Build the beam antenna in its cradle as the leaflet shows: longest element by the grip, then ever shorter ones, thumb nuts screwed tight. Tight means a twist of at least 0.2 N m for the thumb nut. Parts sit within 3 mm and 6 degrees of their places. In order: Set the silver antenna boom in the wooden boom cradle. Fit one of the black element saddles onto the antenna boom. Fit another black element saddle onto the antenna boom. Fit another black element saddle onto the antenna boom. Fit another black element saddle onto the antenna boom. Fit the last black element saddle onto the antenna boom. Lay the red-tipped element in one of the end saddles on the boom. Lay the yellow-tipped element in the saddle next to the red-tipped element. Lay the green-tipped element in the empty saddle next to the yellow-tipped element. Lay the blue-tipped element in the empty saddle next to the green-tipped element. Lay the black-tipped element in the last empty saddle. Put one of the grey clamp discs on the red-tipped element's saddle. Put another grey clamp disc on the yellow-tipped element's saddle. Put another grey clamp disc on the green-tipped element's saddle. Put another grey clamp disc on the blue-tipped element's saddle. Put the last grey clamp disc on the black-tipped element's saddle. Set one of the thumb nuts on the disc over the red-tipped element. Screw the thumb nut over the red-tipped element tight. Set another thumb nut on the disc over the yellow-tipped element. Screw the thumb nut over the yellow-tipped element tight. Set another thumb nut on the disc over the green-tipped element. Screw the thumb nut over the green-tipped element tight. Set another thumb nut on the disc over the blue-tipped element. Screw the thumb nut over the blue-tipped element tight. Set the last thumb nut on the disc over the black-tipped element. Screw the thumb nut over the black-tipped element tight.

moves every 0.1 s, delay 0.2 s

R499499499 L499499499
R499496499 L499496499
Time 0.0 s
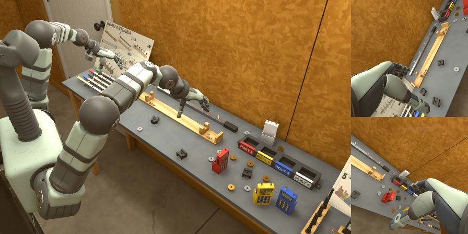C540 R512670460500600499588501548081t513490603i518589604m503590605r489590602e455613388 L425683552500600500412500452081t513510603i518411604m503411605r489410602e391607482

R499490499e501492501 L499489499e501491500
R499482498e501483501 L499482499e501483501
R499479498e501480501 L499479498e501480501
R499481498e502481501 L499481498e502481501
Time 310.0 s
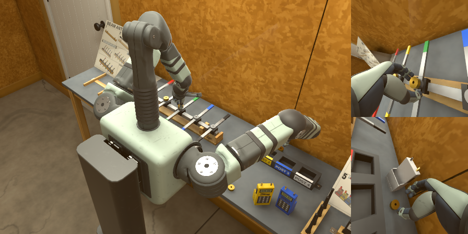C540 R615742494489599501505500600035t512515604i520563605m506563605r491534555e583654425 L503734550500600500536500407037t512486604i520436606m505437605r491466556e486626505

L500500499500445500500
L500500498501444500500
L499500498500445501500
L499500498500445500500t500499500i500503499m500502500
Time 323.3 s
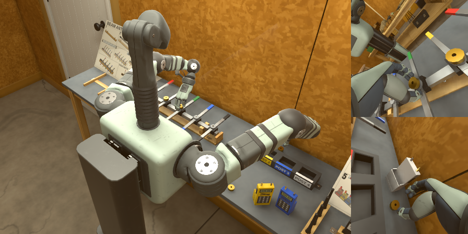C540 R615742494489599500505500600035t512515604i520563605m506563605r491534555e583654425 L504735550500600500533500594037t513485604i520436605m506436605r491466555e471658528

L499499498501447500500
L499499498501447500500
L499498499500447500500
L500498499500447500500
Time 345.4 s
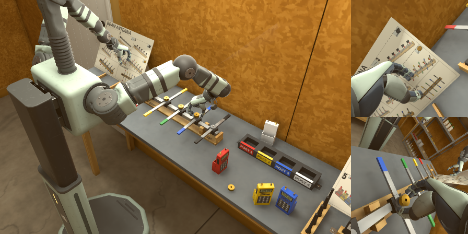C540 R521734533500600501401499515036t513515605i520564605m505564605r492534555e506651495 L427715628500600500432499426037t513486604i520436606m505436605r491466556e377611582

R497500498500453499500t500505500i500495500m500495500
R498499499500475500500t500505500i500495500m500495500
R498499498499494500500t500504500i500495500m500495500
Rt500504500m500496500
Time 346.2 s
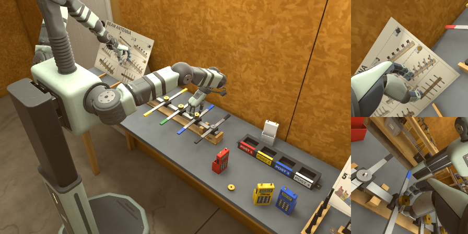C540 R521734532500600500418500442022t512521605i520556605m505555605r492534555e502659503 L427715628500600500432499426037t513486604i520436606m505436605r491466556e377611582

R499500499500542500500t502520494i499491498m500492497
R499500498500553500500t502521493i499490498m499491497r500500498
R499500499501556500500t502516495i499493498m499493498r500500498
R499499500501556500500t502515495i499494498r500500498e500465482
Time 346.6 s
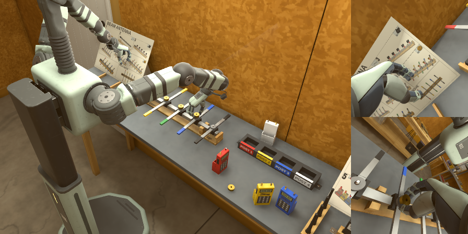C540 R521734532500600500400500491019t512523604i520555605m505555604r492534552e506654497 L427715628500600500432499426037t513486604i520436606m505436605r491466556e377611582

R499499500500556501500t503515495r500500498
R500500500500555500500t502516495i499493498r500500498
R501499500501556500500t502514496i499495499m500494498r500501498
R501499500501556500500t502516495i499494498m500493497r500501498
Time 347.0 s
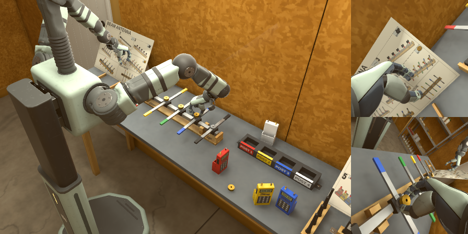C540 R521734532500600499429500570019t512523604i520555605m505555605r492534550e504638489 L427715628500600500432499426037t513486604i520436606m505436605r491466556e377611582

R501500499500555500500t502515495
R501500499500555500500t502517495i499491498m500491497r500501499
R501500499500555500500t502518495i498490498m500490497
R501500499500552500500t502519494i498489497r500501499
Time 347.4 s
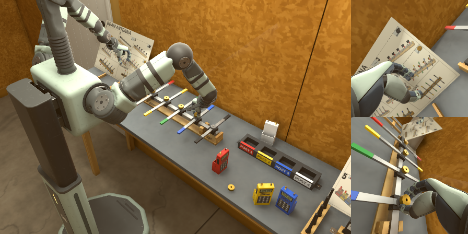C540 R521734532499600500506500600019t513524604i520556605m505555604r492535548e499626484 L427715628500600500432499426037t513486604i520436606m505436605r491466556e377611582

R501500498500547499500t501519494i498490497r500501499
R500500499500545499500t501517495i499492498m500492497
R500500499500544500500t500512497i499494498m500494498
R500501498500544501500t500511497i499495498m500495498
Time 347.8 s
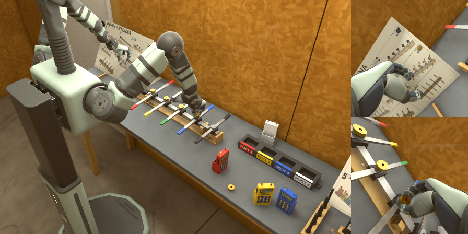C540 R521734532500600500566500575019t513523604i520555605m505554605r491536547e489620495 L427715628500600500432499426037t513486604i520436606m505436605r491466556e377611582

R499501498500547501500t501512497i499495499
R499501497500551500500t502513497i499495499
R499501497500554500500t502514497i499494499m499493498
R499501497500556500500t502514496i499494498
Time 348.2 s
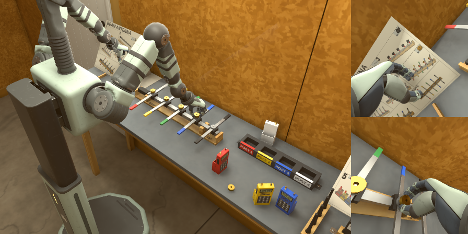C540 R521734532499600500599501515020t512523604i520555605m505555605r491536547e477623510 L427715628500600500432499426037t513486604i520436606m505436605r491466556e377611582

R499501498500557501500
R499501497500557501500t501512497m500494498
R499501497500556501500i499495499
R499501498500556501500
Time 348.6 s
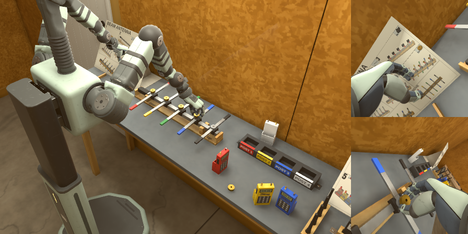C540 R521734532500600500576500436019t513523604i520555605m505555605r491536547e476632518 L427715628500600499432499426037t513486604i520436606m505436605r491466556e377611582

R500501498500557501500
R500501498500556501500t501512497
R500501499501544501500t501506499i500498499m500497499
R500501499501524501500t501500500i500501500m499500500
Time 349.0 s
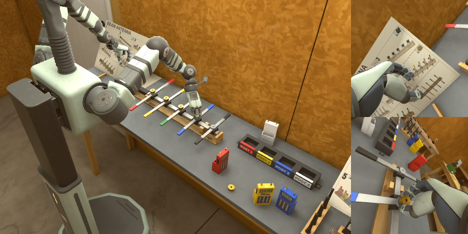C540 R521734532501600499501499400020t512523604i520555605m505555605r491536547e482647521 L427715628500600500432499426037t513486604i520436606m505436605r491466556e377611582

R499501498501510501500t500499500m500501500
Ri500501500m500501500
Rt499500500i500501500m500501500
R500500498500500500500t500499500i500502500m500502500
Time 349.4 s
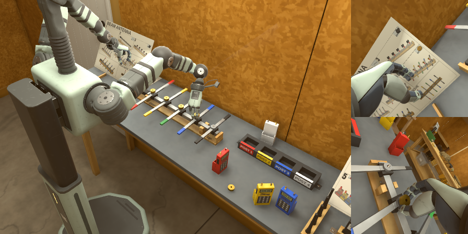C540 R521734532500600500467500405023t513520605i521556605m505556605r491536547e484652521 L427715628500600500432499426037t513486604i520436606m505436605r491466556e377611582

Rt500495500i500506500m500506500r500500501
Rt500493499i500506500m500507500r500499504
Rt500495500
R500499497500499501500t500498500i499502500r500499504
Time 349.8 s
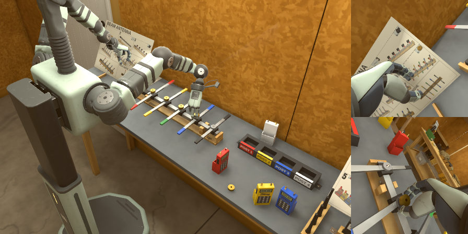C540 R521734532500600500467500406032t513516605i521561605m505561605r492536548e484652521 L427715628500600499432499426037t513486604i520436606m505436605r491466556e377611582

R500499497500491501500r500499504
R500499497500470500500t500501500r500499504
R500499498501452499500r500499504
R499499498501445499500e486464496
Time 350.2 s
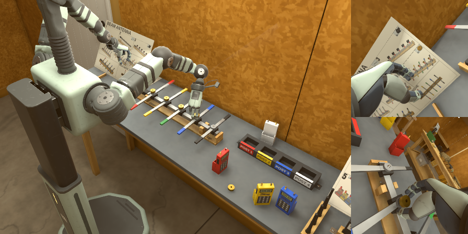C540 R522734532499600500489500401036t512514605i520563605m505563605r492534553e483648521 L427715628500600499432499426037t513486604i520436606m505436605r491466556e377611582

R499499498500444499500
R499499498500445499500
R500499499501444500500
R502499499501444500500
